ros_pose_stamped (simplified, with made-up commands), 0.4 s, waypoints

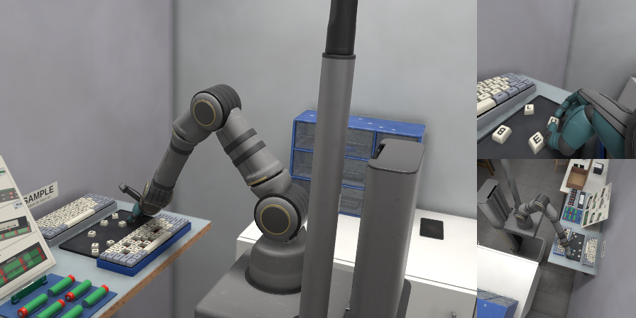R 549 -146 9, 62 9 -78, 15 -99 1, 5, tips 15 26 90, 15 51 91, 5 37 60. Base. Camera -237 980 635, 36 -88 -31, -92 -39 4
pose: {position: {x: 0.5493, y: -0.1456, z: 0.0092}, orientation: {x: -0.940, y: -0.072, z: -0.334, w: 0.022}}
gripper: {position: 0.0051}
thumb: {thumb_x: 0.0147, thumb_y: 0.0260, thumb_z: 0.0902}
index: {index_x: 0.0150, index_y: 0.0507, index_z: 0.0914}
middle: {middle_x: 0.0051, middle_y: 0.0367, middle_z: 0.0596}
base: {forward: 0.0000, left: 0.0000, turn_left: 0.000}

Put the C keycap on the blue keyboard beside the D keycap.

pose: {position: {x: 0.5429, y: -0.1384, z: 0.0424}, orientation: {x: -0.940, y: -0.067, z: -0.334, w: 0.020}}
gripper: {position: 0.0022}
thumb: {thumb_x: 0.0148, thumb_y: 0.0282, thumb_z: 0.0896}
index: {index_x: 0.0149, index_y: 0.0489, index_z: 0.0908}
middle: {middle_x: 0.0051, middle_y: 0.0366, middle_z: 0.0580}
base: {forward: 0.0000, left: 0.0001, turn_left: 0.000}
